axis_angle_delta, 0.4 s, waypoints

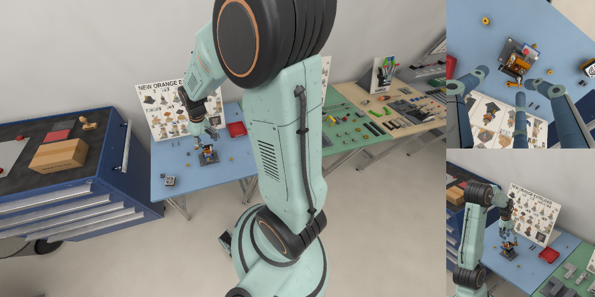R 418 -26 133, 1 0 -100, 39 92 0, 48, tips 0 -65 147, 13 8 147, -13 8 146. Base. Camera 28 164 678, 45 -36 -82, -63 -77 0

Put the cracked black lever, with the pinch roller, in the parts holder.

position: 0.0 0.1 -3.3; rotation: 0.01 -0.04 1.00 0.4; gripper: 4.8; thumb: 0.0 0.0 0.0; index: 0.0 0.0 0.0; middle: -0.1 0.1 0.0
base: 0.0 0.0 0.0
